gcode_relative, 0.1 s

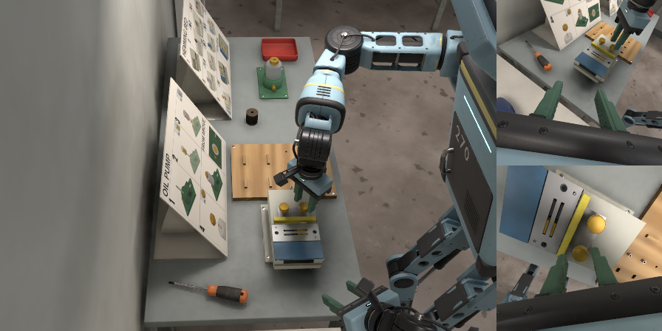R 452 -33 116, 0 1 -100, 62 -78 -1, 37. L 429 280 218, 37 -73 -58, -89 -46 0, 50. Base. Camera 667 791 1193, -5 -66 -75, -100 5 3

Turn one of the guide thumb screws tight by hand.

G4 P0
